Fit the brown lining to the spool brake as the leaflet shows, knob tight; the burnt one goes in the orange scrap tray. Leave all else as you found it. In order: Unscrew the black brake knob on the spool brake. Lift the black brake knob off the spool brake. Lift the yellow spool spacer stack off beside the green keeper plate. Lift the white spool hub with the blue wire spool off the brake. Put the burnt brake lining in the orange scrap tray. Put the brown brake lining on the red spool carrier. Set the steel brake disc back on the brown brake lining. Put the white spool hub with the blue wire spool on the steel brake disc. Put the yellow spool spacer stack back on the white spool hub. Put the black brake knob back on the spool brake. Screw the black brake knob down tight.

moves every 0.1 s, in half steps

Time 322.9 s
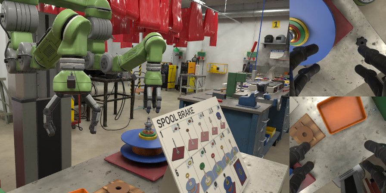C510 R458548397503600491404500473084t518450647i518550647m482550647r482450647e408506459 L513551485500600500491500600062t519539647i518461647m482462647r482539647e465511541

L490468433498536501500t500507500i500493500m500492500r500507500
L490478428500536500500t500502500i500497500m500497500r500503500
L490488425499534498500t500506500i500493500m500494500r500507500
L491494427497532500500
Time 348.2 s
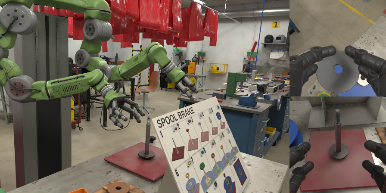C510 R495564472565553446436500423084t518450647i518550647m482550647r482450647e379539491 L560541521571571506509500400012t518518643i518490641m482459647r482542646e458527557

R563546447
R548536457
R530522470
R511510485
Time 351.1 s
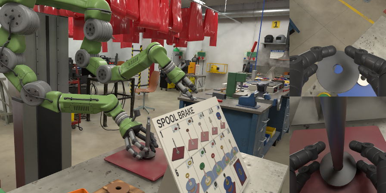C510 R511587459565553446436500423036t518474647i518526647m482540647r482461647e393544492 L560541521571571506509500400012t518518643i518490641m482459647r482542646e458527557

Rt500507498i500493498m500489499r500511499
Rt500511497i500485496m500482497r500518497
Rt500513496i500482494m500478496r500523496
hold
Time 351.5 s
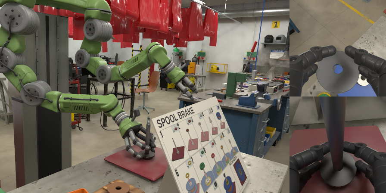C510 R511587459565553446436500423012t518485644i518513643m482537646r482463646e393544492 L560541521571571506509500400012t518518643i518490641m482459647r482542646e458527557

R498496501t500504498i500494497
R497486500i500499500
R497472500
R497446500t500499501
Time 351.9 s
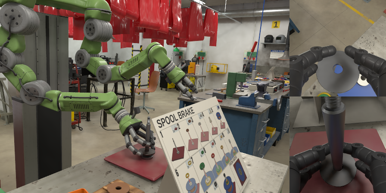C510 R511583459565553446436500423003t518489642i518508641m482537646r482463647e393544492 L561541521571571506509500400012t518518643i518490641m482459647r482542646e458527557

R498418501
R497398500
R497390500
R497388500r500521496
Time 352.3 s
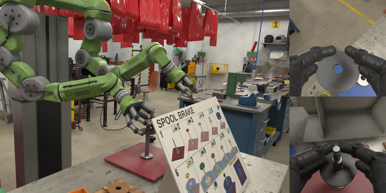C510 R511561459566553446436501423004t518488643i518508641m482537646r482463647e393539492 L560541521571571506509500400012t518518643i518490641m482459647r482542646e458527557

R497390500
R494406495
R488426487501502502500i500501500m500480496r500520496
R476456463505504506500
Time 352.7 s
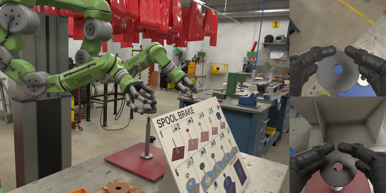C510 R509543457565554446436501423004t518488643i518508641m482537646r482463647e395534492 L560541521571571506509500400012t518518643i518490641m482459647r482542646e458527557

R462480438510506510500
R449498421514506512500i500499500m500479496r500521496
R442510411515508514500i500499500
R441522409516508515500
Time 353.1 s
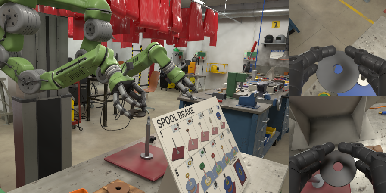C510 R498544439557565450432502427004t518488643i518508641m482537646r482463647e393532489 L560541521571571506509500400012t518518643i518490641m482459647r482542646e458527557

R444530410515508517500r500521495
R444534410513508515500
R443536413513508515500
R443538413516508515500i500501500m500480496r500520496
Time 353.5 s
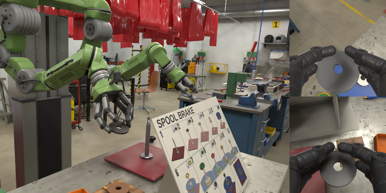C510 R488551422547575454429502430004t518488643i518508641m482537647r482464646e393530484 L560541521571571506509500400012t518518643i518490641m482459647r482542646e458527557

R443536413516510515500
R442536411515510517500
R443538413513508515500
R443538413515508514500i500499500m500479496r500521496
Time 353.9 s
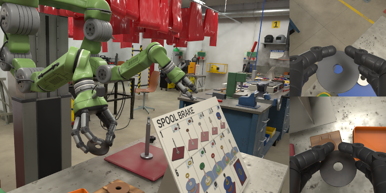C510 R474561401535586462424502435004t518488643i518509641m482537647r482464646e397528476 L560541521571571506509500400012t518518643i518490641m482459647r482542646e457527557

R443536413515508517500
R444534414513508515500
R448534419512508513500
R459526438510506510500
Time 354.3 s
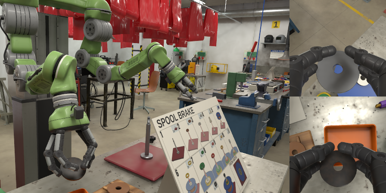C510 R463569383523593471420501439004t518488643i518508641m482537647r482464646e401525464 L560541521571571506509500400012t518518643i518490641m482459647r482542646e457527557

R473514460506504508500i500501500r500520496
R486504481m500480496
hold
R498498504
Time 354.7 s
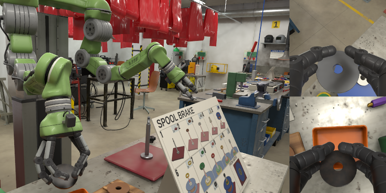C510 R460571379521594472420500440004t518488643i518509641m482537647r482464646e403523459 L560541521571571506509500400012t518518643i518490641m482459647r482542646e457527557

R498498504500500500500i500499500m500479496r500521496
hold
L498498501
hold
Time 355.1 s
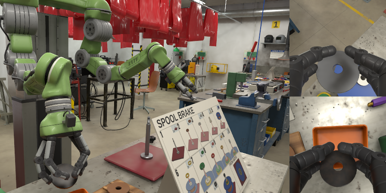C510 R460571379521594473420500440004t518488643i518508641m482537647r482464646e403523459 L560541521571571506509500400012t518518643i518490641m482459647r482542646e457527557

hold
R502512493i500501501m500480496r500520496
R505530484
R505550479r500519496e510500483
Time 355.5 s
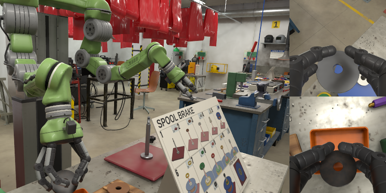C510 R461575377521594473420500440004t518488643i518508642m482537647r482464646e404524457 L560541521571571506509500400012t518518643i518490641m482459647r482542646e457527557

R503560478t500499500i500501500e508504484 Le502494499
R502558486m500481496
R500550497
R500536503499502498500t500501500i500500499m500480496r500520496
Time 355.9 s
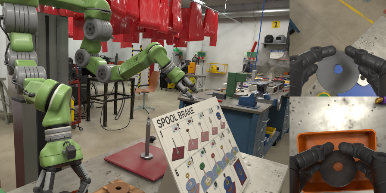C510 R462586374520594473420500440006t518487643i518509642m482537647r482464646e405526455 L560541521571571507509500400012t518518643i518490641m482459647r482542646e457526558

R498524504t500501500
R498512504t500493502i500507503m500486498r500514498
Rt500479504i500523506m500498500r500502500
R498498501t500471503i500533505m500506500r500494500
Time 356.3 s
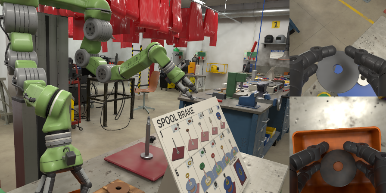C510 R462590374521594472419500441021t518480645i518516644m482538647r482463647e405527455 L560541521571571506509500400012t518518643i518490641m482459647r482542646e457526558

R498498501500498500500t500476502i500528502m500507500r500492500
Rt500487500i500516500m500507500r500492500
R498498501m500503500r500496500
Rr500499500
Rr500501500
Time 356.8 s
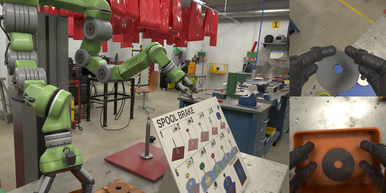C510 R462590374521594473420500440071t518456647i518543647m482545647r482455647e405527455 L560541521571571506509500400012t518518643i518490641m482459647r482542646e457526558

hold
hold
hold
R500496503
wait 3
R497484502
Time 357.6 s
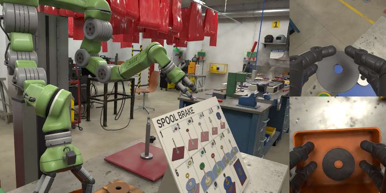C510 R462590374521594473420500440071t518456647i518543647m482545647r482456647e405527455 L560541521571571506509500400012t518518643i518490641m482459647r482542646e457526558

R498468504
R501448504
R505436511497500500500t500499500i500502500r500499500
R516446525490500493500
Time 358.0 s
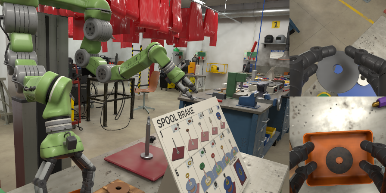C510 R462580375521594472420500440072t518456647i518544647m482545647r482456647e404525456 L560541521571571507509500400012t518518643i518490641m482459647r482542646e457526558

R528466541482500486500t500498500i500503500m500502500r500498500
R536482556475500483500t500498500i500502500
R543488562473500480500t500497500i500502500m500503500r500497500
R546494566472500479500i500502500r500498500
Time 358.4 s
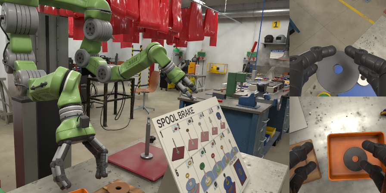C510 R470575385532585457420500440076t518454647i518546647m482546647r482454647e399531469 L560541521571571507509500400012t518518643i518490641m482459647r482542646e457526557

R547494564472500479500t500498500i500503500m500502500r500497500
R547494564472500479500t500498500i500502500m500502500
R546496566472500479500t500498500i500502500m500502500r500498500
R542496561473498477500m500502500
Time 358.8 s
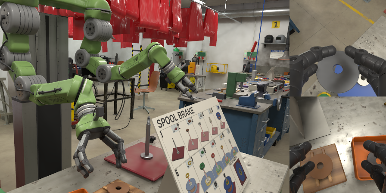C510 R480573397542571443419499441081t518452647i518548647m482548647r482452647e392538482 L560541521571571507509500400012t518518643i518490641m482459647r482542646e457526557

R536498553476498481500r500499500
R523508535481500484500i500501500
R510516520486500488500
R504512509
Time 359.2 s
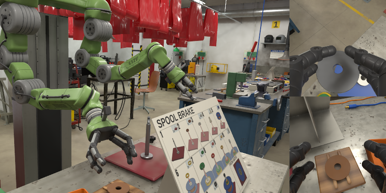C510 R487574406550554432419500441083t518451647i518549647m482549647r482451647e388542487 L560541521571571506509500400012t518518643i518490641m482459647r482542646e457526557

hold
hold
hold
hold
hold
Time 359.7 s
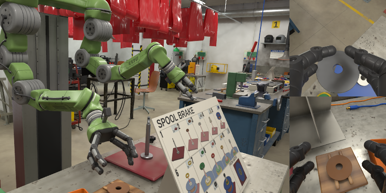C510 R487574407550553432420500441083t518451647i518549647m482549647r482451647e388542487 L560541521571571506509500400012t518518643i518490641m482459647r482542646e457526557

R501514494
R505532486t500501500i500499500m500499500r500501500
R509550481t500505500i500494500m500494500r500506500
R510560480t500501500i500499500m500499500r500501500
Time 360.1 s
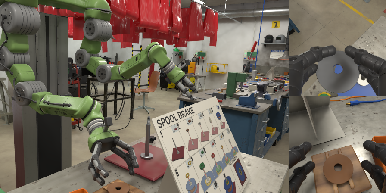C510 R489583403550553432419500441078t518453647i518547647m482547647r482453647e390543485 L560541521571571506509500400012t518518643i518490641m482459647r482542646e457526557

R506550488500500497500t500505500i500493500m500493500r500507500
R500532497500502497500t500501500i500498500m500498500r500502500
R497514502t500503500i500495500m500495500r500505500
R497502502t500504500i500494500m500494500r500506500
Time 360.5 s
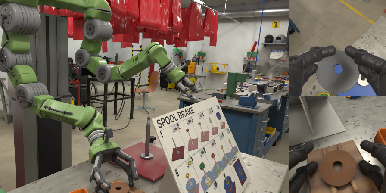C510 R489589402550553431419501441071t518456647i518543647m482543647r482457647e392545484 L560541521571571506509500400012t518518643i518490641m482459647r482542646e457526557

Rt500510500i500489500m500489500r500510500
R498500501500498500500t500502500i500497500m500497500r500503500
R500500500t500506500i500491499m500491499r500509499
Rt500509498i500486497m500484497r500516497
